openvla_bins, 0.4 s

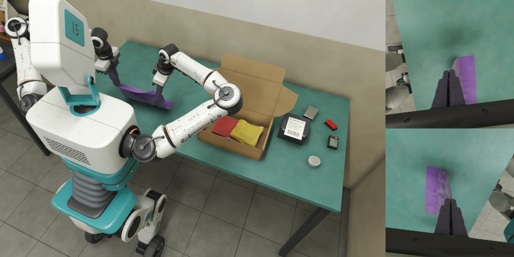R -153 -165 1216, -26 43 86, -34 80 -50, 2. L -364 -221 1281, 4 54 84, 34 -80 49, 3. Base. Camera 1018, 1 -63 -77

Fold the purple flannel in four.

119 155 122 121 125 130 0 119 154 123 121 126 129 6 128 128 128
